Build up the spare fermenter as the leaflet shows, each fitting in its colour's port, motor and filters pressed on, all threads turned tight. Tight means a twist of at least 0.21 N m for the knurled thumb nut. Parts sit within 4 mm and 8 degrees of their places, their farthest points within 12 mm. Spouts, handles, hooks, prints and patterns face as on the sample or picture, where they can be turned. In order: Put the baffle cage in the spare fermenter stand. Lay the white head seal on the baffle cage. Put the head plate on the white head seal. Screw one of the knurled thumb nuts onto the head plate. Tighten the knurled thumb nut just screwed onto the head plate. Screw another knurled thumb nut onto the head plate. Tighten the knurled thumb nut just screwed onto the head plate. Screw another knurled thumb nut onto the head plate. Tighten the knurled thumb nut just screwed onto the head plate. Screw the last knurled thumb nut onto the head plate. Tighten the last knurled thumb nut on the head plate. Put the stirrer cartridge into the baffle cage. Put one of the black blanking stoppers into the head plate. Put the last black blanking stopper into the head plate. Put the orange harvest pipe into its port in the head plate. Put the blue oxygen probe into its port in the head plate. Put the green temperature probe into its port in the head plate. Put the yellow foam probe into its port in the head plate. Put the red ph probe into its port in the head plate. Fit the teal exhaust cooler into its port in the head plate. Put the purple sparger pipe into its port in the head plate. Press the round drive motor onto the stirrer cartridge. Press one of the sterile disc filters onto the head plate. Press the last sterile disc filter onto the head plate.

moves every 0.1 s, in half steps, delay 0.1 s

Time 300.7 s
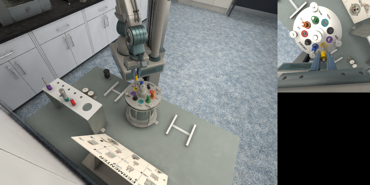C550 R500631389499600501410500456017e475517451

R500510500
R500510500
R500510500
R500510500
R500510500
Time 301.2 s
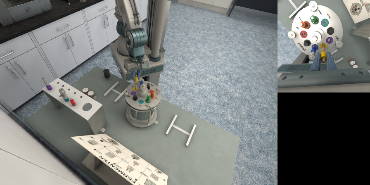C550 R500634389499600501410500456017e473518448

R498510500
R498512500
hold
hold
hold
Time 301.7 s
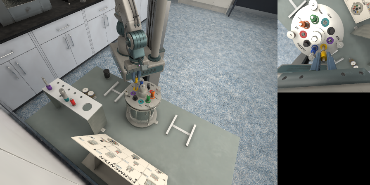C550 R500635389499600502410500456017e473518447

R498528500
R498552500
R500562500
R500554500
R498544500
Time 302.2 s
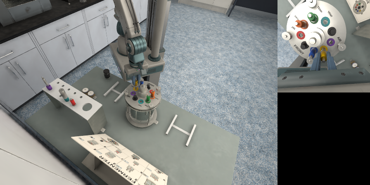C550 R500643389499600502410500456017e471521441

R498536500
R500522500
hold
hold
R498508500
R498504500500500500510
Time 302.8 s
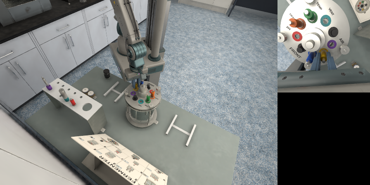C550 R500648389499600501410500456017e471523436

R498502500500500500507
hold
hold
R500494500
R500472500
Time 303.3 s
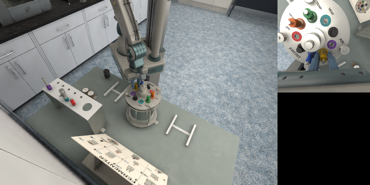C550 R500649389499600501410500456024e470523436

R500446500
R498418500
R492406497500500500508
R463422488e506480559
R430450476
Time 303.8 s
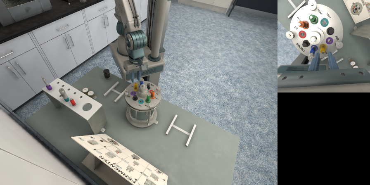C550 R499633388499600501410500456032e474517449

R403478467500500498500
R397494467
R397502467500498500500
R395504465
R393506464
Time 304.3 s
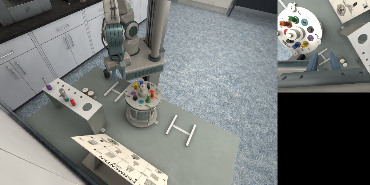C550 R477627381500600501410501456032e466518451

R395506467
R395504467
R395504465
R397504465
R397504467500498500500
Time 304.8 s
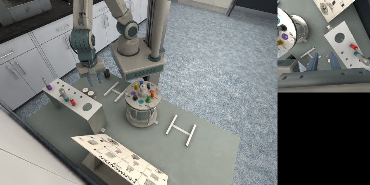C550 R450628372500600501411501455032e452524446

R397506467
R399514467
R415540471
R436566479498498502500e449550470
R465582488e459544473
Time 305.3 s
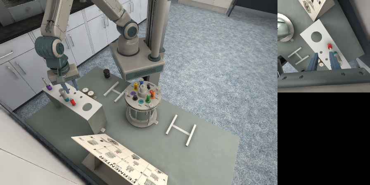C550 R424632363501600502411502454032e438534439

R488582497
R500568500
R502552500
R500528500
R500510500
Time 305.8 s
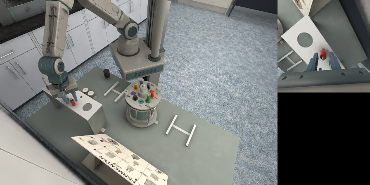C550 R420651361500600501412501453032e431543433

hold
hold
R502500500
R504500500500500500469
hold
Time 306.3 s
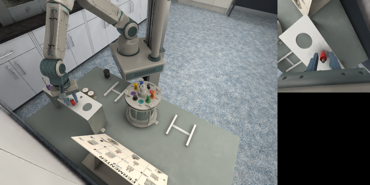C550 R420652361500600501412501453032e431544433

hold
hold
R500494500
R500472500
R500444500
R500420500
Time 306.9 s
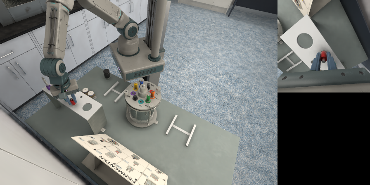C550 R420650361500600501412501453017e431543433

R500408500
R500404500
R502404500
R500406502
R500406500
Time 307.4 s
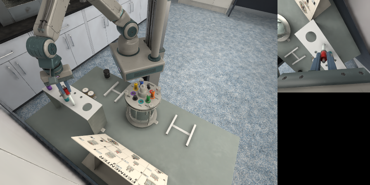C550 R420627361500600501411501453017e437534440

R504400500
R514396503500496500500
R541406508500488500500
R571422516500480500500
R592444520502474500500e545468531
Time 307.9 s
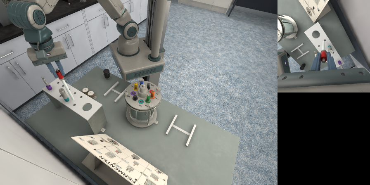C550 R424602362500600501413501450017e445527445

R604460523502472500500
R606470524500470500500
R610470522500470498500
R610470522500470498500
R608470524500470500500
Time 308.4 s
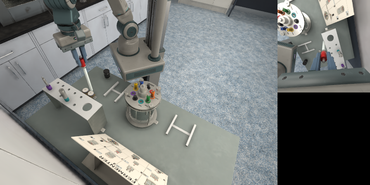C550 R450590368500600501428501430017e459519453

R608470524500468500500
R610470524500468500500
R608470524500470498500
R608470524500470498500
R608470524500470500500
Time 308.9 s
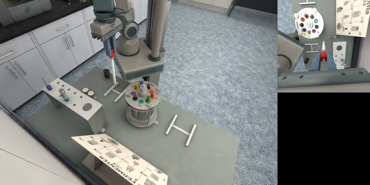C550 R479583373500600501451501413017e474515460

R608472524500470500500
R610478522500468500500
R610488522500468498500
R608504524500470498500
R600524521500472500500
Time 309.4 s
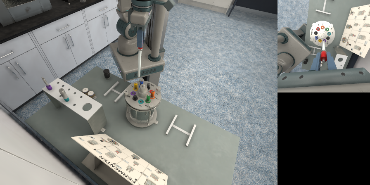C550 R507577379500600501477501403017e482513463

R573558516500480500500
R541590508500488498500e472510461
R516608504e471512457
R504606500
R500588500500500500500
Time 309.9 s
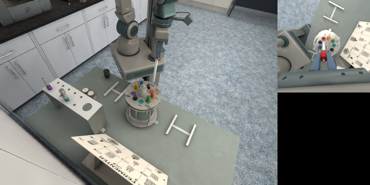C550 R523594383500600501493501400017e477515455

R500562502
R500532502
hold
R500500500
hold
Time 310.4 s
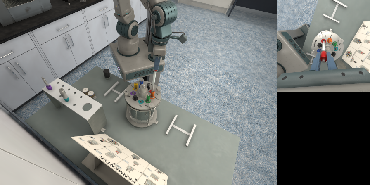C550 R524608383500600501493501400017e475517448

R498500500
R498502500
R500506500
R500510502
R500510502
R500508500
